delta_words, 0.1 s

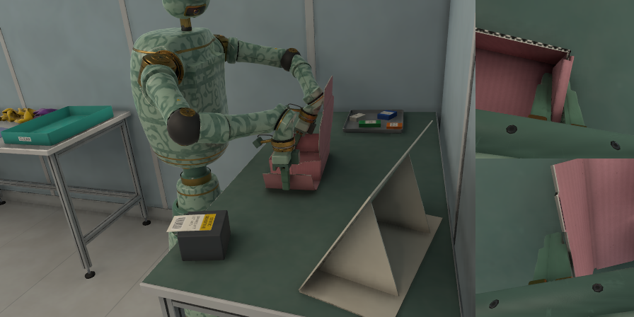R 85 547 1080, 0 100 -1, 31 1 95, 0. L 156 566 1453, -41 90 14, 33 0 94, 9. Base. Camera 595, -4 38 92, 99 12 0

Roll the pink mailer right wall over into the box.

R right 7 up 15 away 18 tipaway 0 open 1 L left 1 down 8 tipleft 1 close 2 B500500500
